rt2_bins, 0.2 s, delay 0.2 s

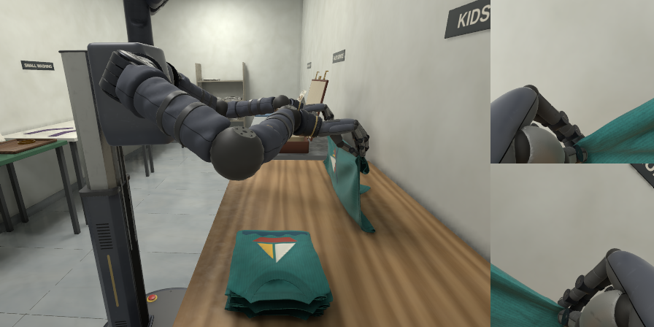R 650 -190 242, 59 -12 -80, 78 -15 61, 0, tips 15 39 124, 22 51 126, 5 52 126, -12 47 122, -27 49 109. L 728 215 243, 60 -11 -79, -78 15 -61, 0, tips 15 -37 126, 21 -52 126, 7 -52 127, -12 -47 122, -28 -49 109. Base. Camera 261 -907 443, 9 95 -29, 99 -10 -2

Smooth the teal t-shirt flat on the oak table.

0 114 130 113 128 131 128 255 128 128 128 128 128 128 128 128 128 128 128 128 128 128 128 114 131 113 129 131 128 255 128 128 128 128 128 128 128 128 128 128 128 128 128 128 128 128 128 128
